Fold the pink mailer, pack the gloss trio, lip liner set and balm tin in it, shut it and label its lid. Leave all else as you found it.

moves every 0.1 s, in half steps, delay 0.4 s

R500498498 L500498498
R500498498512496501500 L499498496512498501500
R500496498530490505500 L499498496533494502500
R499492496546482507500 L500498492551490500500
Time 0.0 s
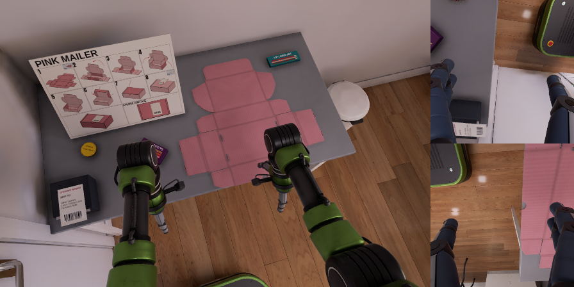C569 R563729298500600500469500595126t500425646i512574647m488574647e580641237 L477719281500600500531500405126t500575645i512426647m488426647e482633217

R495472513551464500500 L497488495565478495500
R490446541550442487500t500501500i500499500m500499500 L495476503573464487500t500498500i500502500m500502500
R482422574542428477500t500510500i500490500m500490500 L487454530564448474500t500490500i500510500m500510500
R477410595530428470500t500512500i500488500m500488500 L475436560548436462500t500488500i500512500m500512500
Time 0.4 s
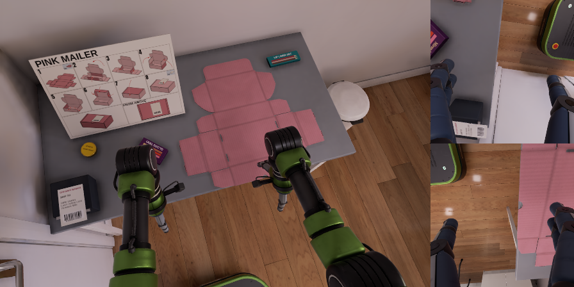C569 R563729299499600508466492594126t500425646i512574647m488574647e581643234 L477719282499600509533509406126t500575645i512426647m488426647e482637212

R474406607520434470500t500511499i500489499m500489499 L469418587527432455500t500489500i500511500m500511500
R473406613511440470500t500510499i500490499m500490499 L466412599513434456500t500497500i500502500m500502500
R476404611509444471500t500511500i500489500m500489500 L466410601502438457500i500500499m500500499
R476402609506444473500t500512500i500488500m500488500 L466408599497442460500t500497500i500503500m500503500
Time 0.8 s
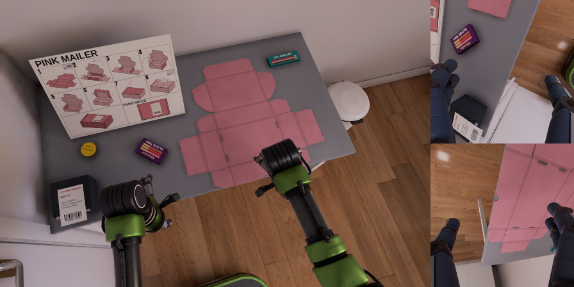C569 R561720306497594534438472573120t500431646i512567647m488567647e583649221 L476714284501589545553537424119t500569646i512433647m488433647e483648190

R476402607506444475500t500513500i500487500m500487500 L467406597493440459500t500484501i500512501m500512501
R476402607504440474500t500512500i500488500m500488500 L469406597491438461500t500497500i500503500m500503500
R478404608502436474500t500512500i500488500m500488500 L469410595489430460500
R479408604501428471500t500512500i500488500m500488500 L470418592485424461500
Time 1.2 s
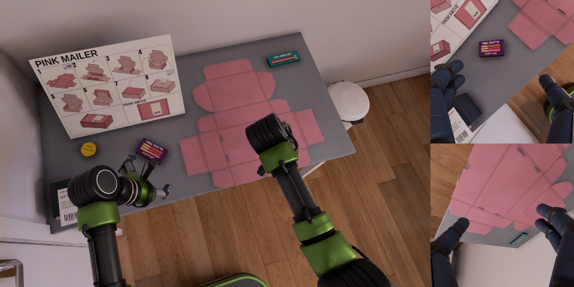C569 R557705325500592540413480546092t500445645i512554647m488554647e577644230 L471701301504585552584525452107t500563646i512438647m488438647e478646195

R483424587498426473500t500502500i500498500m500498500 L477434573482424465500
R489444563498426475500t500510498i500493499m500493499 L486454550480430471500
R496464536496444483500t500505500i500495500m500495500 L494472523484450480500
R499480514498466489500t500509499i500493499m500493499 L500486508490470489500
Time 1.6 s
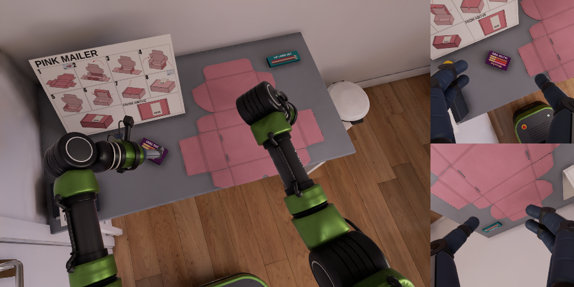C569 R553689343499591541401493513063t500460645i512539647m488539647e572637242 L465686317505587549599503486097t500558646i512443647m488443647e473638208

Rt500500501i500500501m500500501
Ri500500501m500500501
hold
R500500498i500499500m500499500
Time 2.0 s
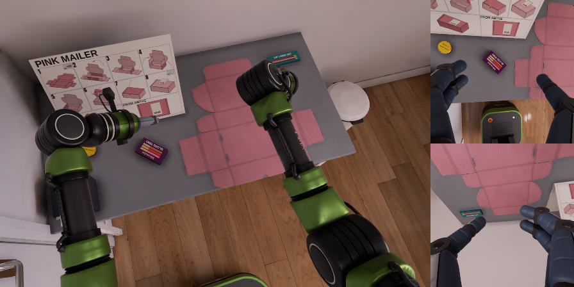C569 R551681354496593538403506475047t500468645i512532646m488532646e570632248 L463679325502591540597487523099t500559646i512443647m488443647e471633215

L500498498
hold
R503498495 L501496494
L501496494
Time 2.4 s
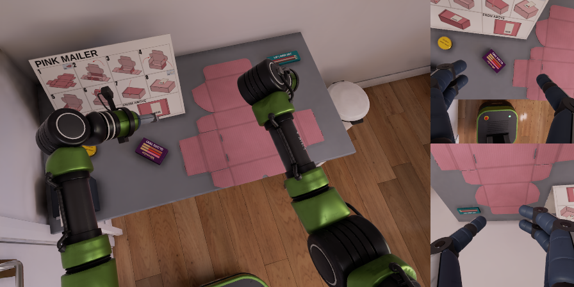C569 R551680354495592538404507472047t500468646i512531647m488531647e570632248 L463679325502592539596487526099t500559646i512443647m488443647e471633216

R501498494
hold
hold
hold
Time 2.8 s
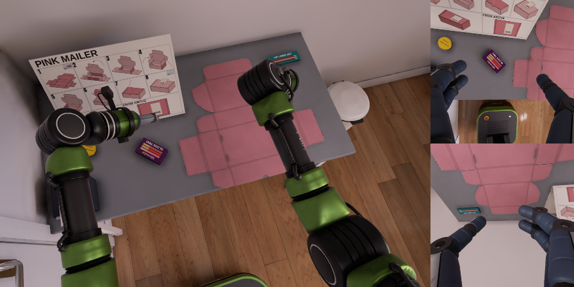C569 R551680354495592538404507472046t500468646i512531647m488531647e570632248 L463679325502592540596487526099t500559646i512443647m488443647e471633215

B500498500
B503491499
B507479499
B512466498
B515454498
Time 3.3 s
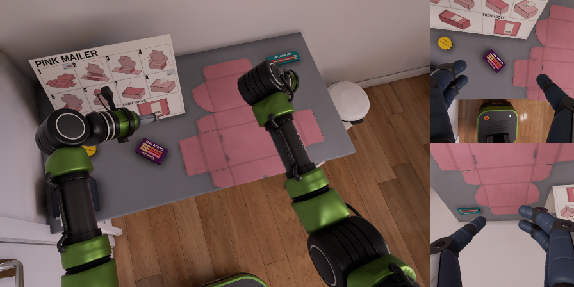C569 R551680354495592538404507472046t500468646i512531647m488531647e570633248 L463679325502592540596487526099t500559646i512443647m488443647e471633215

B518444496
B520439496
B520437496
B519440497
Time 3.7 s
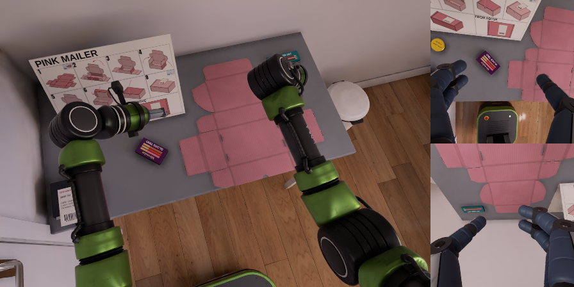C569 R559680359496592538404508472046t500468646i512531647m488531647e577633252 L470678331503592540596486525099t500559646i512443647m488443647e477633220

B517445497
B515454497
B512464497
B508477498
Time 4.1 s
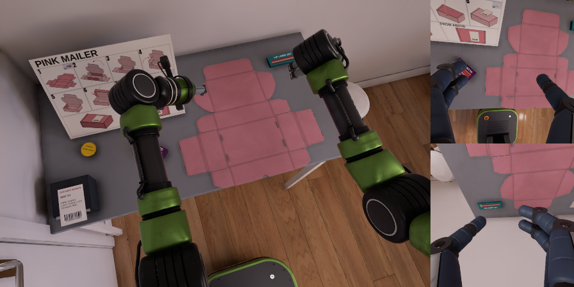C569 R584681376496593538404507473046t500468646i512531647m488531647e599633267 L495679348502592539596487524099t500559646i512443647m488443647e498633236

hold
hold
hold
hold
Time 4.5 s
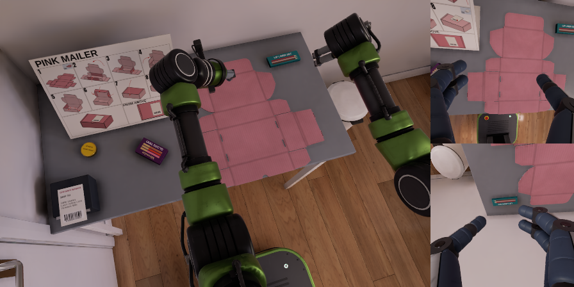C569 R601680386496593538404506474046t500468646i512531647m488531647e616633278 L512679359502592539596487524099t500559646i512443647m488443647e516633248

hold
hold
hold
hold
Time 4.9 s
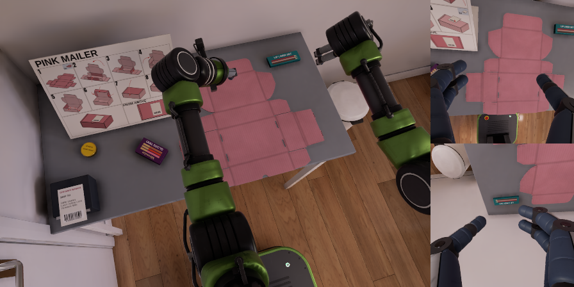C569 R600680386496592538404507474046t500468646i512531647m488531647e618633280 L512678359503592540596487524099t500559646i512443647m488443647e518633249

hold
hold
hold
R500504498 L500504498
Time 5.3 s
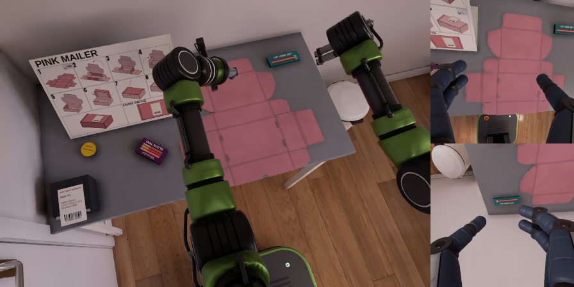C569 R602680387496593538404507474046t500468646i512531647m488531647e618633280 L513679360503592539596487524099t500559646i512443647m488443647e518633250

R502514498e499510506 L502514498e499510506
R502526498e499524506 L502526498e499524506
R502538498e499540506 L502538498e499540506
R500548498e499548506 L500548498e499548506
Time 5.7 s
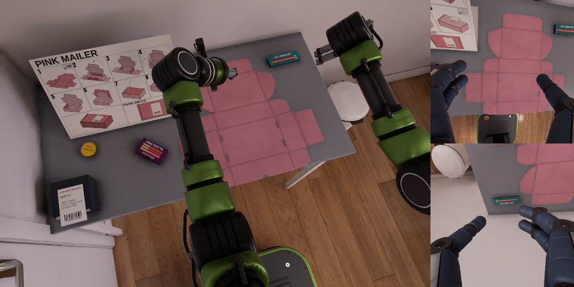C569 R601680386496592538404507474046t500468646i512531647m488531647e618633280 L512679359503592540596487524099t500559646i512443647m488443647e518633250

R500558498e499552506 L500558498e499552506
R500566498e499554504 L500566498e499554504
R500566498e499554504 L500566498e499554504
R500562498e499554504 L500560498e499554504
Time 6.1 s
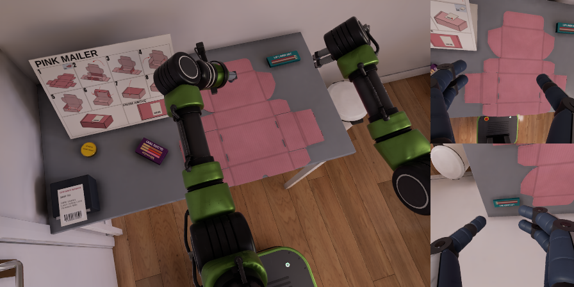C569 R601685387496592538404507474046t500468646i512531647m488531647e618636280 L513683360503592539596487524099t500559646i512443647m488443647e518636250

R500556498e499554504 L500556498e499554504
R500554498e499554504 L501554496e499554504
R501554496e499552504 L501556496e499554504
R501552496e499552504 L501552496e499552504
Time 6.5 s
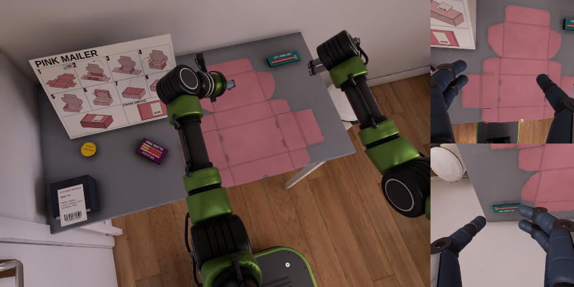C569 R601696387496593538404507474046t500468646i512531647m488531647e618645280 L512694360503592539596487524099t500559646i512443647m488443647e518645250

R500554498e499550504 L500554498e499550506
R500552498e499550506 L500552498e499550506
R500554498e499550506 L500554498e499550506
R500552498e499550504 L500550498e499550506
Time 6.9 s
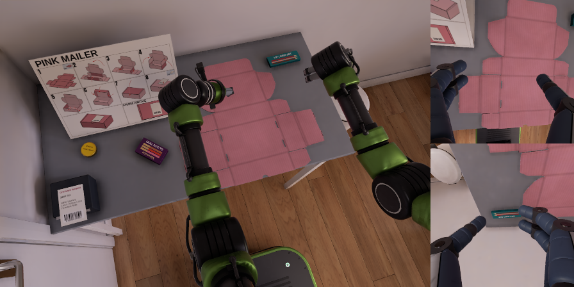C569 R601705387496592538404507474046t500468646i512531647m488531647e618655280 L512704360503592539596487524099t500559646i512443647m488443647e518655250

R500552498e499550504 L500552498e499550504
R500552498e499550504 L500552498e499550504
R500550498e499550504 L500550498e499550504
R500552498e499550504 L500552498e499550504
